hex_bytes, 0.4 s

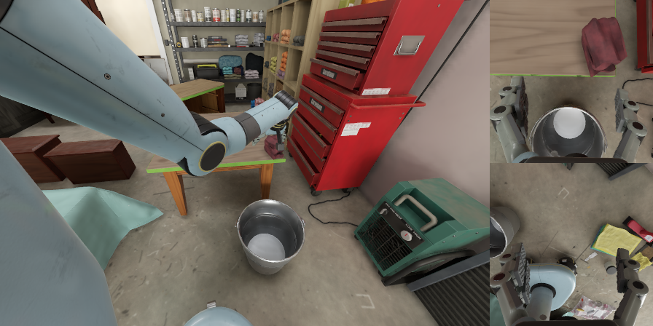R 562 267 121, 0 100 0, 69 0 -72, 104. L 99 371 612, -8 85 51, 99 3 11, 104. Head 46 39. Camera 968, 0 63 78, 100 0 0

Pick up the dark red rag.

8037FC92D8008008000017FE7FC7FB800800800000800800
